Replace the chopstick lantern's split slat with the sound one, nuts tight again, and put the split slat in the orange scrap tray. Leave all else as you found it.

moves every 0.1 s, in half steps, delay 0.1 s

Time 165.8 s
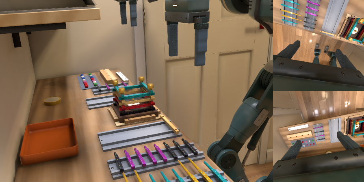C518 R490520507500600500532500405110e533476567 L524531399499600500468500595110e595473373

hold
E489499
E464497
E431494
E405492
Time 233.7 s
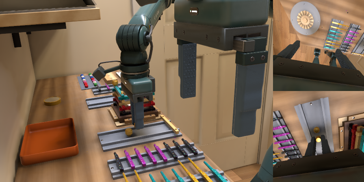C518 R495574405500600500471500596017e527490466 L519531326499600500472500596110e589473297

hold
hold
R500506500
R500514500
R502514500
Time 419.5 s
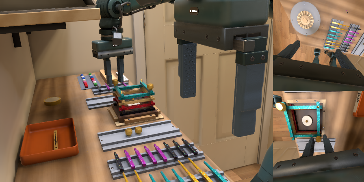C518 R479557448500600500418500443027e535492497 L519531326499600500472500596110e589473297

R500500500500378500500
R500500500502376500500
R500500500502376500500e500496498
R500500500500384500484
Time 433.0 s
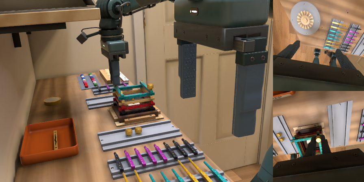C518 R479557448500600500478500597017e535490497 L519531326499600500472500596110e589473297

R500500500500618500500
R500500500500618500500
R500500500500616500500e499488496
R500500500500618500500
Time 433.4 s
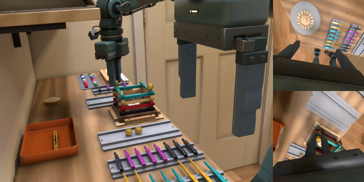C518 R479557448500600500559500581017e535489496 L519531326499600500472500596110e589473297

R500500500500618500500
R500500500500614500500
R500500500500594500500
R500500500500568500500
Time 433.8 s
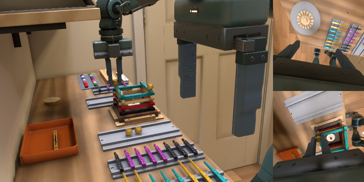C518 R479557448500600500600500510017e535487496 L519531326499600500472500596110e589473297

R500500500500538500500
hold
hold
R500500500500500500500
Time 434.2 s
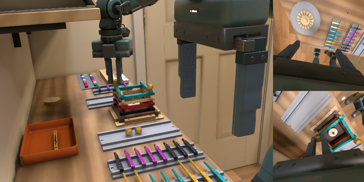C518 R479557448500600500598500478017e534487496 L519531326499600500472500596110e589473297

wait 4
R500500500500500500510
hold
hold
hold
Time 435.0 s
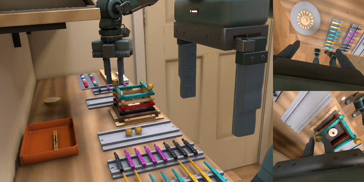C518 R479557448500600500598500478027e534487496 L519531326499600500472500596110e589473297

R500496500
R502478498
R504462489500490500500
R515460460500458500500
R525472432500426500500
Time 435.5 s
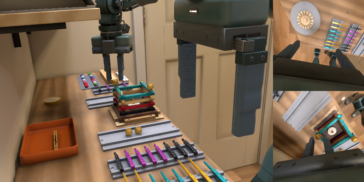C518 R480553447500600500598500481027e535486496 L519531326499600500472500596110e589473297

R534484412500406500500
R536496405500400500500
R538500401500398500500
R538502401500400500500
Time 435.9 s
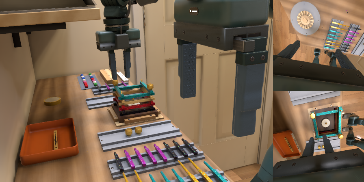C518 R486549430500600500591500542027e532484488 L519531326499600500472500596110e589473297

R538504401500398500500e485498432
R535514408500398500500
R522544437500400500500
R514576467500404500500
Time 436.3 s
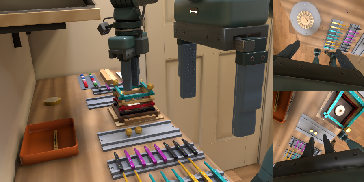C518 R493550410500600500539500592027e529485474 L519531326499600500472500596110e589473297

R504584489498414500500
R501576496498430500500
R500556500500460500500
R500538500
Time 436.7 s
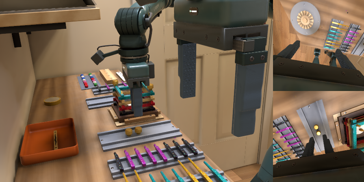C518 R495566405500600500478500598027e527494470 L519531326499600500472500596110e589473297

R498518502
hold
R500500500
hold
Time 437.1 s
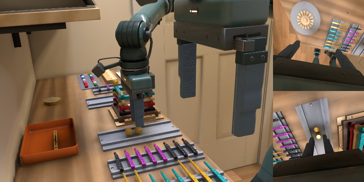C518 R495571405500600500472499596027e527496469 L519531326499600500472500596110e589473297

R500502500
R502514502
R502526502
R502530502
R500522500
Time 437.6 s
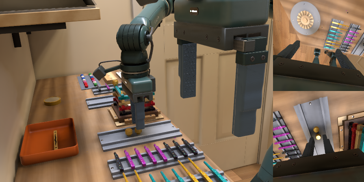C518 R495574406500600500473499596027e527498469 L519531326499600500472500596110e589473297

R500512500
R500504500498500500484
hold
R500500500
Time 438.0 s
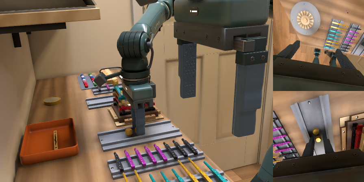C518 R495577406500600500473500596023e527500469 L519531326499600500472500596110e589473297

hold
R500496500
R500476500500500500492
R500456500500490500500
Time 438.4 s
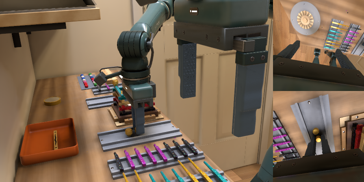C518 R495577406500600500473500596017e527499469 L519531326499600500472500596110e589473297

R500448500500456500500
R498452500502420500500
R500456500502402500500
R500454500500396500500
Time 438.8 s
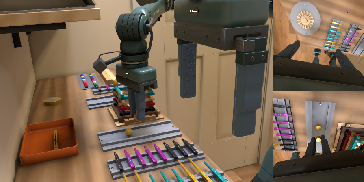C518 R495566406500600500438500578017e527495471 L519531326499600500472500596110e589473297

R500456500500396500500e500476502
R498456500500394500500
R498456502500392498500
R496458509500394498500
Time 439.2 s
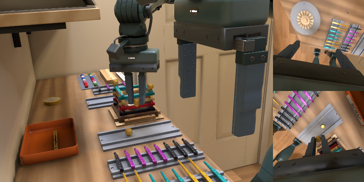C518 R495557406500600500401500514017e528491472 L519531326499600500472500596110e589473297

R492466520500394500500
R487474527500394500500
R484484534500394500500
R481492538500394500500
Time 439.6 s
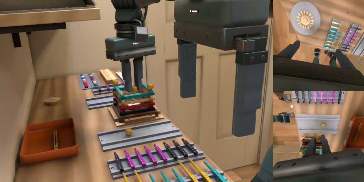C518 R493550410500600500419500441017e528489475 L519531326499600500472500596110e589473297

R481498540502394500500
R481500540500394500500e505498524
R481500538500394500500
R481502538500394500500
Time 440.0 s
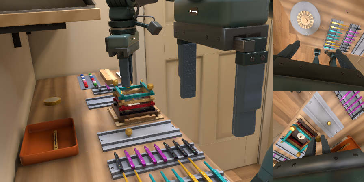C518 R489550419500600500483500401017e529489480 L519531326499600500472500596110e589473297

R481506540500394500500
R483512536500402500500
R487518525500436500500
R493522514500468500500
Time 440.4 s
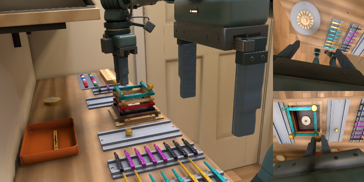C518 R486551426500600500552500415017e530491485 L519531326499600500472500596110e589473297

R497516507
R498508502500496502500
R500500500
hold
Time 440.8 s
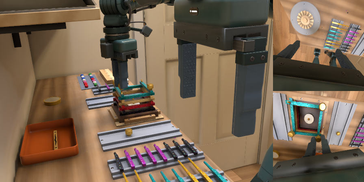C518 R485554428500600500559500419017e530492486 L519531326499600500472500596110e589473297

hold
R500500500
R498502502
R498506502
R500508500
R500510500
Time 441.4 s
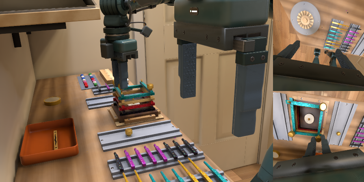C518 R485555428500600500559500419017e531493486 L519531326499600500472500596110e589473297

R500508500
R500508500
R502508500
R502506500
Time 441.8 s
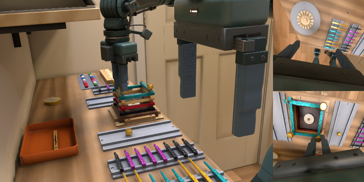C518 R485556428500600500559500419017e531493486 L519531326499600500472500596110e589473297

hold
hold
R500502502500550500500
R500502502500600500500
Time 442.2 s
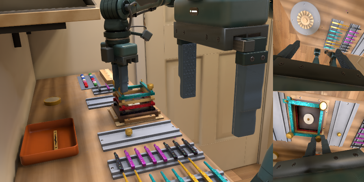C518 R485557428500600500557500418017e530494486 L519531326499600500472500596110e589473297

R500502502500624498500e500492498
R500502500500626498500
R500502500500624500500
R500502500500624500500
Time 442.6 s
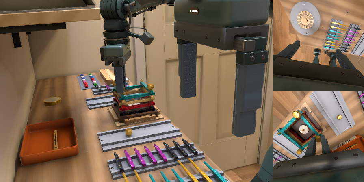C518 R485557428500600500473500404017e530493486 L519531326499600500472500596110e589473297

R500502500500624500500
R500502500500624500500
R500502500500624500500
R500502498500624500500e499490496
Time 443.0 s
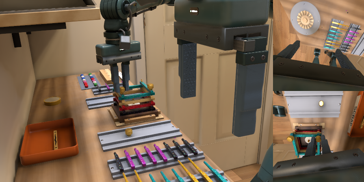C518 R485557428500600500408500462017e530493486 L519531326499600500472500596110e589473297

R500502498500624500500
R500502498500622500500
R500502498500624500500
R498502498500624500500
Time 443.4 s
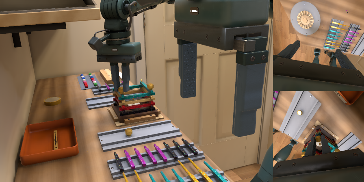C518 R485557428500600500413500549017e530491486 L519531326499600500472500596110e589473297

R498502498500624500500
R498502500500624500500
R498502500500624502500
R498502500500626502500e500492498
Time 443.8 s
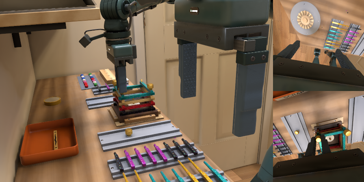C518 R485557428500600500484500599017e530491486 L519531326499600500472500596110e589473297

R498502500500624500500
R498502500500622500500
R498502500500624500500
R498502500500624500500
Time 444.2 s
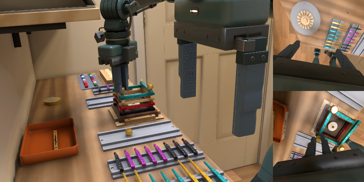C518 R485557428500600500567500575017e530490485 L519531326499600500472500596110e589473297

R498502502500626500500e499488496
R500502502500608500510
R500502502500524500500
R500500500500434500500
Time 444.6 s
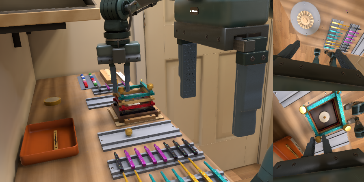C518 R485557428500600500600500505026e530488485 L519531326499600500472500596110e589473297

R500500500500386500500
R500500498500376500500
R500500500500376500500
R500498500500376500500
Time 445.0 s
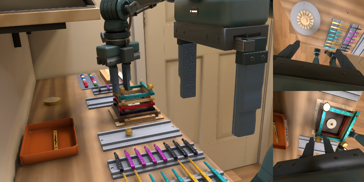C518 R485557428500600500567500575027e530490485 L519531326499600500472500596110e589473297

R500500500500378500500
R500500500500376500500
R500500500500376500500e500500500
R500500500500378500500
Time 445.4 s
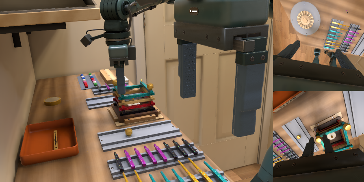C518 R485557428500600500483500599027e530491486 L519531326499600500472500596110e589473297

R500500500500378500500
R500500500500376500500
R500500500500378500500
R500500500500378500500
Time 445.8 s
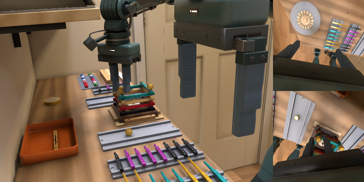C518 R485557428500600500413500549027e530492486 L519531326499600500472500596110e589473297

R500500500500376500500e500498500
R500500500500376498500
R500500500500378498500
R500500500500378500500
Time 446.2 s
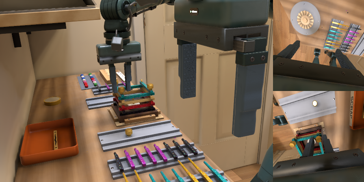C518 R485557428500600500407500463027e530492486 L519531326499600500472500596110e589473297

R500500500500376500500
R500500500500376500500
R500500500500378500500
R500500500500378500500e500500500
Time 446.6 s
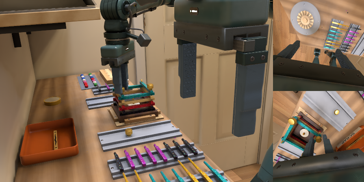C518 R485557428500600500471500404027e530493486 L519531326499600500472500596110e589473297

R500500500500376500500
R500500500500384500484
R500500500500422500500
R500500500500466500500
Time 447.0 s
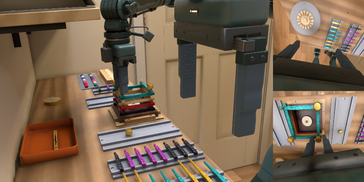C518 R485557428500600500552500415020e531494486 L519531326499600500472500596110e589473297

R500500500500490500500
hold
R500500500500500500493
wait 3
R500500500500550500500
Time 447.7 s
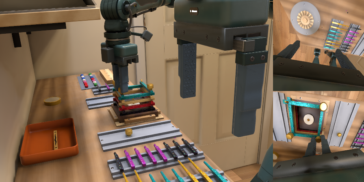C518 R485557428500600500559500419017e531494486 L519531326499600500472500596110e589473297

R500500500500600500500e500492498
R500500500500622500500
R500500500500624500500
R500500500500624500500
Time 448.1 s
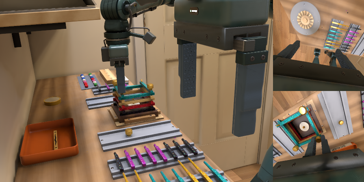C518 R485557428500600500495500400017e531493486 L519531326499600500472500596110e589473297

R500500500500624500500
R500500500500624500500
R500500502500622500500e500494500
R500500502500624500500
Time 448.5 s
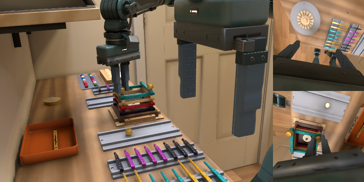C518 R485557428500600500418500442017e530493486 L519531326499600500472500596110e589473297

R500500502500624500500
R500500500500624500500
R500500500500624500500e500494498
R500500502500624500500
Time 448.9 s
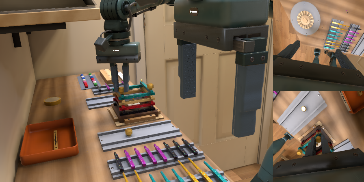C518 R485557428500600500404500528017e530492486 L519531326499600500472500596110e589473297

R500500502500624500500
R500500502500624500500
R502500500500624500500e500492498
R502500500500622500500
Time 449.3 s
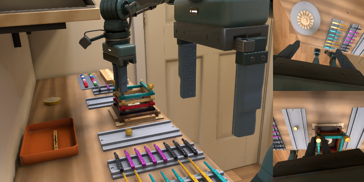C518 R485557428500600500462500593017e530492486 L519531326499600500472500596110e589473297

R502500500500624500500
R500500502500624500500
R500500502500624500500
R500500500500624500500e499490496
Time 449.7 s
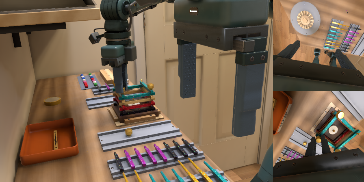C518 R485557428500600500549500587017e531490486 L519531326499600500472500596110e589473297

R500500500500624500500
R500500500500624500500
R500500500500606500510
R500500500500524500500
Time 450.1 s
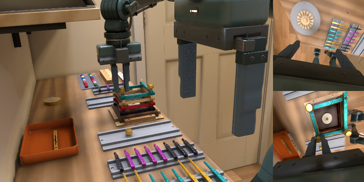C518 R485557428500600500599500517017e531489485 L519531326499600500472500596110e589473297

R500500500500434500500
R500500500500386500500
R500500500500376500500
R500500500500378500500
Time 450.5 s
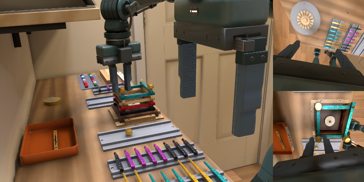C518 R485557428500600500582500558027e531490486 L519531326499600500472500596110e589473297

R500500500500376500500e500500500
R500500500500376500500
R500500498500376500500
R500502500500376500500
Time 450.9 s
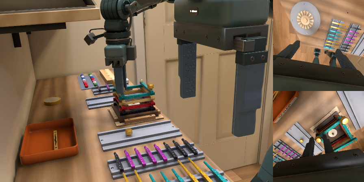C518 R485557428500600500506500600027e531490486 L519531326499600500472500596110e589473297

R500500500500376500500
R500500500500378500500
R500500500500378500500e500496498
R500500500500376500500
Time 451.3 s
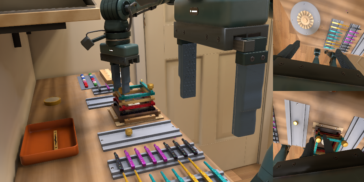C518 R485557428500600500426500568027e530492486 L519531326499600500472500596110e589473297

R500498500500376500500
R500500500500376500500
R500500500500376500500
R500500500500376500500
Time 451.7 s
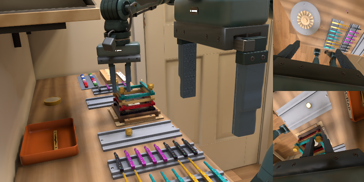C518 R485557428500600500401500484027e530492486 L519531326499600500472500596110e589473297

R500500500500378500500
R500502500500378500500
R500500500500378500500e500498500
R500500500500376500500
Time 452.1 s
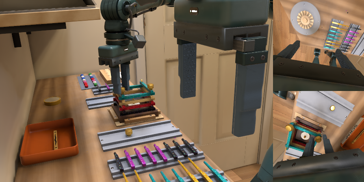C518 R485557428500600500451500413027e531493486 L519531326499600500472500596110e589473297

R500500500500378500500
R500500500500378500500
R500500500500384500484
R500500500502422500500
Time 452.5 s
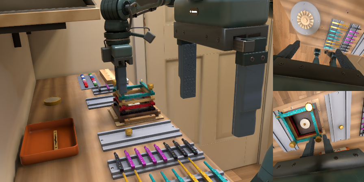C518 R485557428500600499536500407027e531494486 L519531326499600500472500596110e589473297

R500500500502464500500
R500500500500490500500
hold
hold
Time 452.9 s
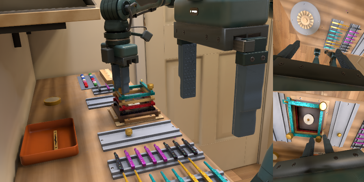C518 R485557428500600500559500419022e530494486 L519531326499600500472500596110e589473297

hold
hold
R500500500500500500492
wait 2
R500500500500550500500
R500500500500600500500e500492498
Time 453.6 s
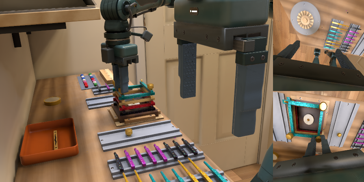C518 R485557428500600500556500417017e531494486 L519531326499600500472500596110e589473297

R500500500500620500500
R500500500500624500500
R500500500500624500500
R500500500500624500500
